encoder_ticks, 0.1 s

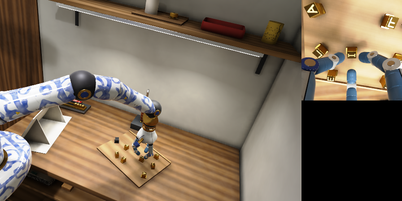R joints 35 65 12 58 -13 58 -89, 593 -300 53, 0 0 -100, 41 91 0, 29, tips 0 -22 146, 20 11 147, -20 11 146. Torso joints 553. Base. Camera -107 -688 801, 75 43 -50, 57 -80 17
2448,2785,2186,2710,1903,2711,1034,29,0,-22,146,20,11,147,-20,11,146,553,0,0,2048

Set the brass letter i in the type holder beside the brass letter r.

2447,2791,2187,2703,1901,2713,1029,29,0,-23,147,20,11,147,-20,11,146,553,0,0,2048
